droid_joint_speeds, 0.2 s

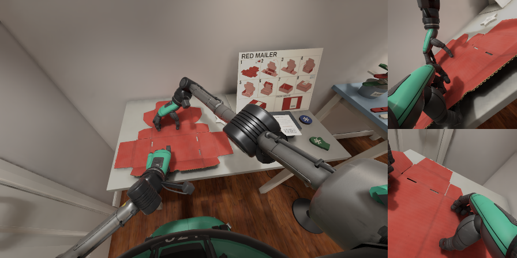R joints 66 -6 -40 24 72 -77 -69, 549 45 19, -22 2 -97, 6 100 1, 71, tips 15 4 125, 21 90 125, 5 89 125, -11 89 121, -28 92 108. L joints 1 33 -50 130 -24 -67 55, 364 48 21, 26 -4 -96, -95 14 -26, 29, tips 16 -17 107, 16 -77 108, 6 -44 74, -10 -40 66, -21 -39 60. Torso joints 269. Base. Head -8 46. Camera 121 -11 536, 61 -10 -78, -14 -99 1

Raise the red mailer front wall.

[0.36, -0.31, 0.08, -0.91, 0.07, 0.14, -0.38, 0.26, 0.000, 0.000, 0.000, 0.000, 0.000, 0.000, 0.000, 0.000, 0.000, 0.000, 0.000, 0.000, 0.000, 0.000, 0.000, 0.26, -0.12, 0.13, 0.19, 0.35, -0.37, -0.35, 0.70, 0.000, 0.000, 0.000, 0.000, 0.000, 0.000, 0.000, 0.000, 0.000, 0.000, 0.000, 0.000, 0.000, 0.000, 0.000, -0.001, 0.000, 0.000, 0.00, 0.00, 0.00]
